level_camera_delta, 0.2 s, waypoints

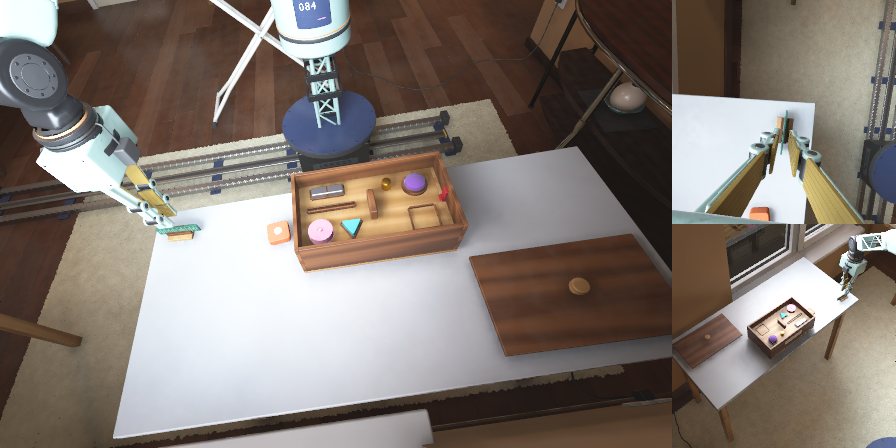R -439 540 389, 2 100 1, -5 -1 100, 18. Camera 1363, -9 84 53, 99 10 0

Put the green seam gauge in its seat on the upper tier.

R501507500499500502500
